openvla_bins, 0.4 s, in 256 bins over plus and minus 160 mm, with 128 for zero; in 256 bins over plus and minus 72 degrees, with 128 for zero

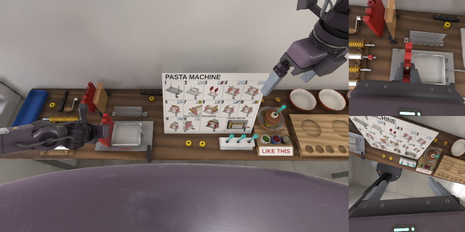R 277 -81 412, 0 45 89, 94 -31 16, 110. L -304 51 720, 1 -4 100, 100 2 -1, 16. Base. Head 0 63. Camera 769, 0 -45 -89

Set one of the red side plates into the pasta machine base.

128 128 128 128 128 128 255 127 130 132 128 127 125 0 128 128 128 128 128
